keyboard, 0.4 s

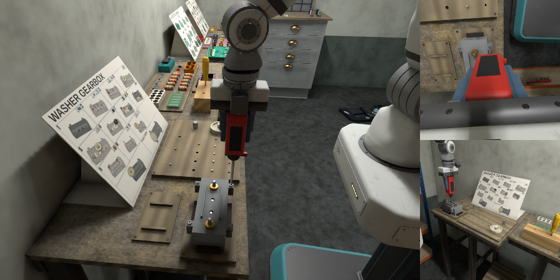R 59 315 474, 0 100 0, 100 0 -6, 42. Base. Camera 517, 1 57 82, 100 -1 0

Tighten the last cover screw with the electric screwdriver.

> r6 q5 x10
